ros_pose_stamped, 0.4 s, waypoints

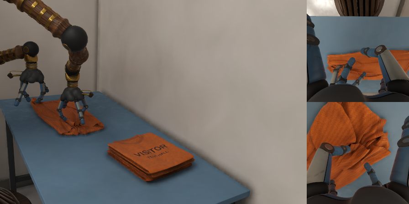R 495 -203 865, 0 0 -100, -99 12 0, 70, tips 0 -44 179, 146 0 158, 0 45 179, -144 0 159. L 323 -70 957, 0 0 -100, -58 81 0, 30, tips 0 25 178, 146 0 158, 0 -25 179, -146 0 157. Base. Camera -290 -1683 1489, 66 69 -30, 74 -67 7
right_pose: {position: {x: 0.4949, y: -0.2030, z: 0.8653}, orientation: {x: -0.664, y: 0.748, z: -0.001, w: 0.001}}
right_gripper: {position: 0.0698}
right_thumb: {thumb_x: 0.0000, thumb_y: -0.0443, thumb_z: 0.1786}
right_index: {index_x: 0.1456, index_y: 0.0000, index_z: 0.1579}
right_middle: {middle_x: -0.0003, middle_y: 0.0451, middle_z: 0.1787}
right_ring: {ring_x: -0.1442, ring_y: 0.0000, ring_z: 0.1589}
left_pose: {position: {x: 0.3233, y: -0.0698, z: 0.9569}, orientation: {x: 0.307, y: -0.952, z: 0.001, w: 0.001}}
left_gripper: {position: 0.0302}
left_thumb: {thumb_x: 0.0000, thumb_y: 0.0249, thumb_z: 0.1784}
left_index: {index_x: 0.1461, index_y: 0.0000, index_z: 0.1575}
left_middle: {middle_x: 0.0001, middle_y: -0.0249, middle_z: 0.1788}
left_ring: {ring_x: -0.1458, ring_y: 0.0000, ring_z: 0.1575}
base: {forward: 0.0000, left: 0.0000, turn_left: 0.000}

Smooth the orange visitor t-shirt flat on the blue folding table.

right_pose: {position: {x: 0.5023, y: -0.2097, z: 0.9053}, orientation: {x: -0.664, y: 0.748, z: 0.000, w: 0.004}}
right_gripper: {position: 0.1213}
right_thumb: {thumb_x: 0.0000, thumb_y: -0.0722, thumb_z: 0.1787}
right_index: {index_x: 0.1463, index_y: 0.0000, index_z: 0.1576}
right_middle: {middle_x: -0.0003, middle_y: 0.0724, middle_z: 0.1788}
right_ring: {ring_x: -0.1456, ring_y: 0.0000, ring_z: 0.1574}
left_pose: {position: {x: 0.3232, y: -0.0699, z: 0.9569}, orientation: {x: 0.307, y: -0.952, z: 0.001, w: 0.001}}
left_gripper: {position: 0.0304}
left_thumb: {thumb_x: 0.0000, thumb_y: 0.0250, thumb_z: 0.1784}
left_index: {index_x: 0.1460, index_y: 0.0000, index_z: 0.1571}
left_middle: {middle_x: 0.0001, middle_y: -0.0256, middle_z: 0.1789}
left_ring: {ring_x: -0.1455, ring_y: 0.0000, ring_z: 0.1580}
base: {forward: 0.0005, left: -0.0001, turn_left: -0.001}
